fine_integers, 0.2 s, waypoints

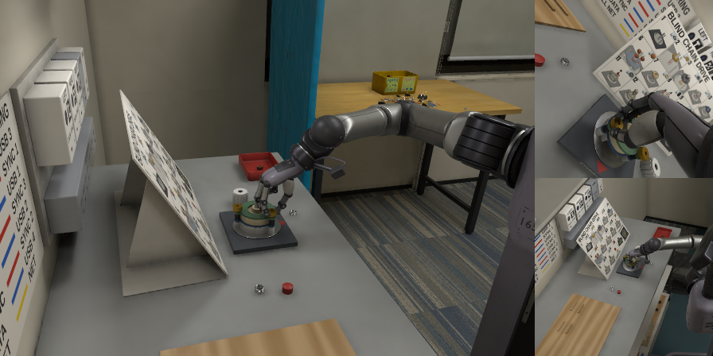R 390 -407 72, 11 -3 -99, 95 -30 11, 10, tips 11 28 104, 20 51 105, 5 49 105, -9 35 48. Base. Camera 872 263 546, -51 -74 -43, -83 56 4
39037,-40743,7231,24620,17987,1027,1009,1141,2750,10381,1989,5137,10508,452,4902,10494,-856,3523,4768,0,0,0

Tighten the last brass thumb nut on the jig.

39124,-40693,7243,28315,10735,612,0,1590,4645,9674,1869,4034,10136,454,4120,10081,-853,3518,4763,12,2,5
